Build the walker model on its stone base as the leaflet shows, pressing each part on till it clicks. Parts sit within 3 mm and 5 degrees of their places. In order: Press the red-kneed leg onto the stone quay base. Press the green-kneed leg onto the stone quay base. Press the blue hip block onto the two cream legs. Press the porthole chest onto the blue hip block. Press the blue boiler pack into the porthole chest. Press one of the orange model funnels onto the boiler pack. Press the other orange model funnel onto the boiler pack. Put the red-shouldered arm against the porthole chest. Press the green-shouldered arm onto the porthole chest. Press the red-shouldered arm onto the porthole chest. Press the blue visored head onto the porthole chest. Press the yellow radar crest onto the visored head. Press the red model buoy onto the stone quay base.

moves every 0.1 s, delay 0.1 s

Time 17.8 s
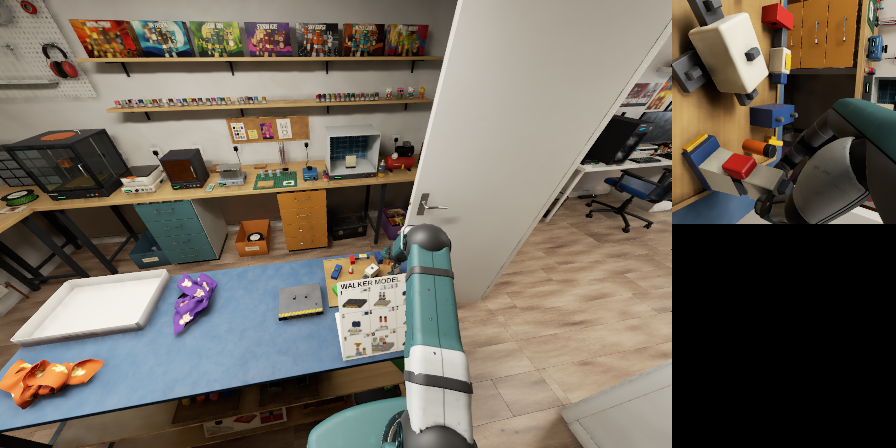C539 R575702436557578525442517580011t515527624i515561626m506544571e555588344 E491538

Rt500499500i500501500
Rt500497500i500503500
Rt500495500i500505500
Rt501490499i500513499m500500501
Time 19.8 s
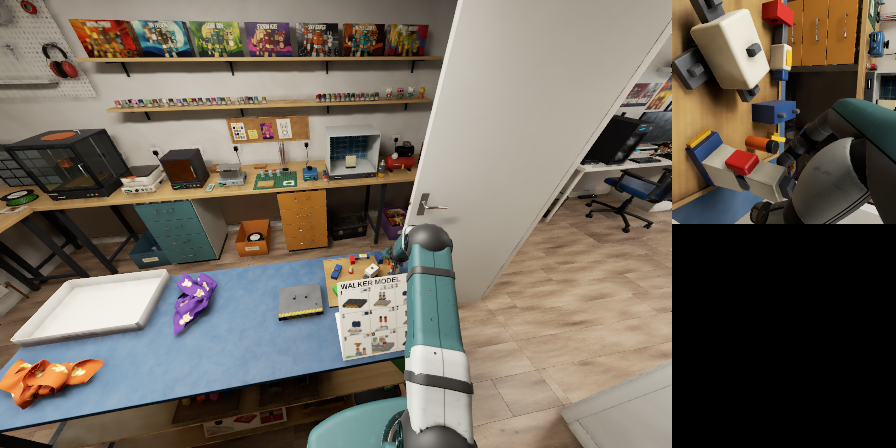C539 R576702435557579523443517580023t515520624i515573626m507544574e556588344 E491538

Rt500504500i500494500
Ri500494500
Rt500503500i500494500
Rt499504500i500493500
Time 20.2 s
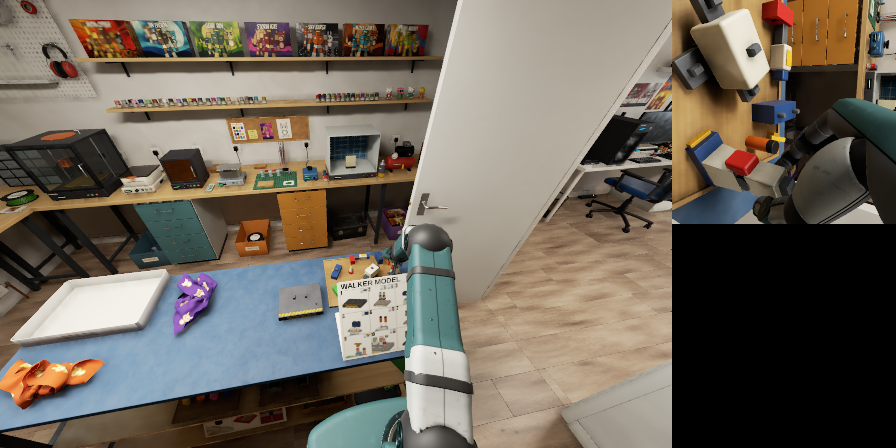C539 R576702435557579523443517580014t516525624i515565626m507544574e556588344 E491538

Ri500493500
Rt499501500i500497499
Rt501501499i501497498m500500499
Rm500500498
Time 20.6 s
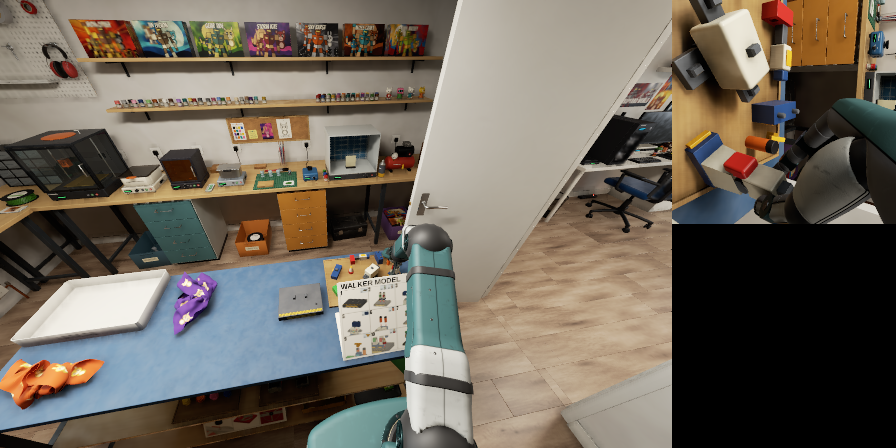C539 R576702435557579523443517580011t515526625i515561627m507544574e556588344 E491538

Rt500503499
Ri500498500m500500498
hold
hold
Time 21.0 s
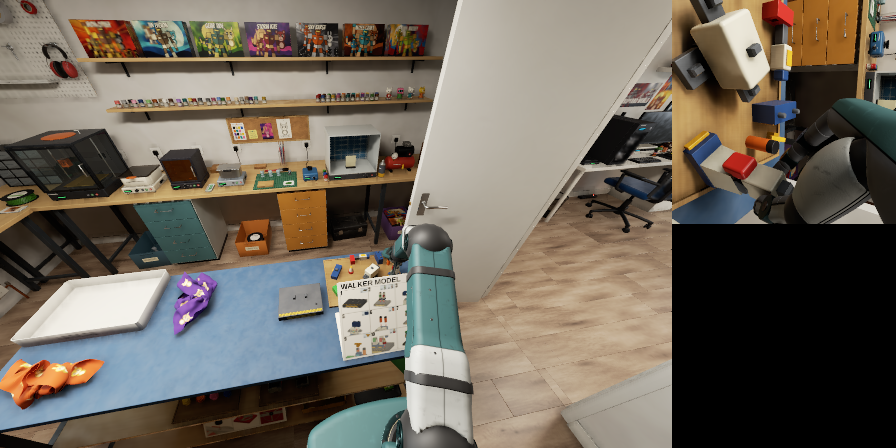C539 R576702435557579523443517580012t515526624i516561625m507544572e556588344 E491538

R500498501
R499496501
R495497503500499500500
R492500504
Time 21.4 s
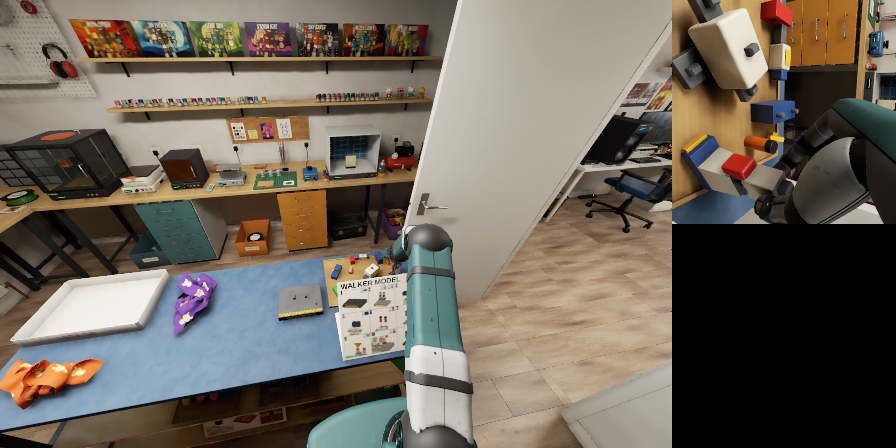C539 R576701436557579523443517580011t515526624i516561626m507544571e556588343 E491538

R494502504
R497503502500499500500
R499502500502497498500
R499501499504495495500
